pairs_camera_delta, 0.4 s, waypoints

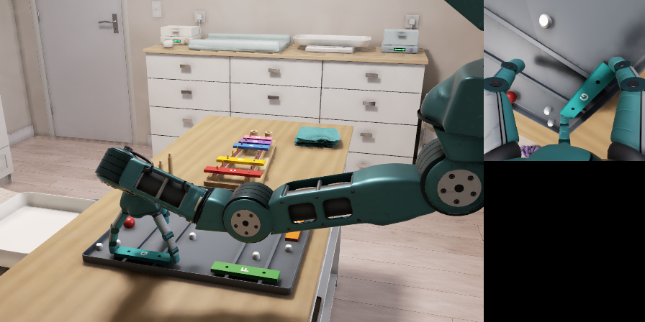R -202 177 1096, 6 86 51, -26 50 -82, 146, tips 0 -77 153, 73 42 152, -72 42 152. Base. Camera 1366, 0 -93 -35

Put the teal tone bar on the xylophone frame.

position x=+0 y=-5 z=-2 rotation rx=+0.1 ry=+0.0 rz=+0.0 grip=-20 thumb thumb_x=+0 thumb_y=+4 thumb_z=+2 index index_x=-15 index_y=-9 index_z=+4 middle middle_x=+15 middle_y=-9 middle_z=+4 | base forward=+0 left=+0 turn_left=+0.0
